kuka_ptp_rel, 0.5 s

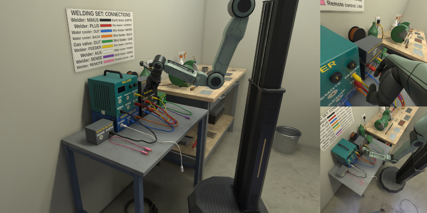R joints 0 9 104 -33 -96 103, 601 -115 1037, 43 5 -90, -21 -97 -16, 13, tips 22 34 129, 23 80 130, 8 52 89, -13 49 79. Torso joints 837. Base. Camera 450 1273 1480, 4 -93 -37, -100 -4 0

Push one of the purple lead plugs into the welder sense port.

PTP_REL {A1 14.39, A2 -14.59, A3 10.15, A4 19.52, A5 22.02, A6 -37.18}
GRIP(13.1)
